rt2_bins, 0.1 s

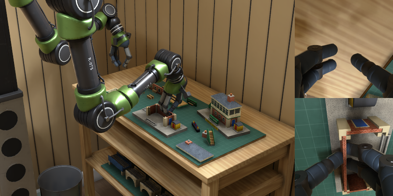R 496 -110 57, -13 17 -98, -99 -7 12, 0, tips 0 -7 144, 12 8 146, -12 7 146. L 575 338 93, 0 0 -100, 34 -94 0, 18, tips 0 18 145, 12 -17 147, -12 -17 147. Base. Camera -471 -1318 862, 53 73 -44, 81 -59 -1

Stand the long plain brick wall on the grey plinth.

0 128 128 129 128 128 128 255 128 121 131 128 134 130 128 134 131 128 128 128 128 128 128 220 128 128 128 128 128 128 128 128 128 128 128 128
